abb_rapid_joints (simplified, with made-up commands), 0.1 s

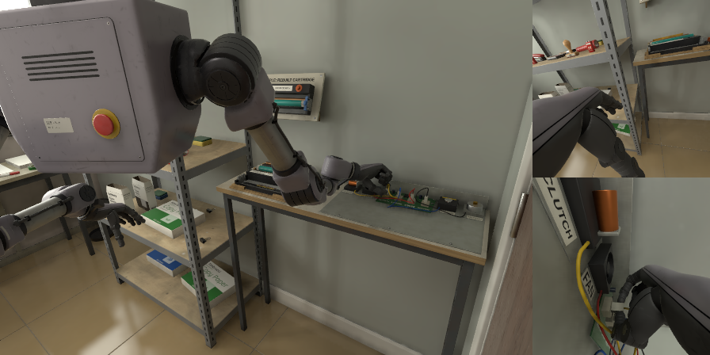R joints 23 18 49 -59 -59 41, 519 -613 33, -32 -76 -57, 84 -51 20, 4, tips 15 31 108, 22 57 110, 5 43 74, -11 40 66, -27 38 59. L joints -51 5 139 21 -44 7, 223 217 13, 9 -37 -92, -100 -7 -7, 96, tips 15 12 123, 26 -105 124, 5 -106 125, -16 -106 122, -40 -102 103. Torso joints 502. Base. Camera -498 -387 503, 91 19 -38, 18 -98 -7
T_ROB_R: MoveAbsJ [22.9,18.2,48.7,-59.4,-59.3,40.5], v10, fine, tool0;
T_ROB_R: g_MoveTo 4.4;
T_ROB_R: Set_thumb [15.4,30.9,108.5];
T_ROB_R: Set_index [21.8,57.3,110.3];
T_ROB_R: Set_middle [5.0,43.5,74.0];
T_ROB_R: Set_ring [-11.3,40.0,65.9];
T_ROB_R: Set_little [-27.1,37.9,59.4];
T_ROB_L: MoveAbsJ [-51.5,5.4,138.7,20.6,-43.8,7.2], v10, fine, tool0;
T_ROB_L: g_MoveTo 96.0;
T_ROB_L: Set_thumb [15.0,12.0,123.1];
T_ROB_L: Set_index [25.9,-105.4,124.4];
T_ROB_L: Set_middle [5.0,-106.2,125.3];
T_ROB_L: Set_ring [-16.1,-106.4,121.7];
T_ROB_L: Set_little [-39.7,-102.0,103.2];
Set_torso [502.2];
Set_base [0.0,0.0,0.0];

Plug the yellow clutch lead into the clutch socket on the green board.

T_ROB_R: MoveAbsJ [22.8,18.1,48.7,-59.4,-59.3,40.6], v10, fine, tool0;
T_ROB_R: g_MoveTo 0.0;
T_ROB_R: Set_thumb [16.4,38.6,105.5];
T_ROB_R: Set_index [21.3,50.3,105.8];
T_ROB_R: Set_middle [5.0,43.5,72.0];
T_ROB_R: Set_ring [-11.3,40.0,63.9];
T_ROB_R: Set_little [-27.1,37.9,57.4];
T_ROB_L: MoveAbsJ [-51.6,5.5,138.7,20.6,-43.7,7.3], v10, fine, tool0;
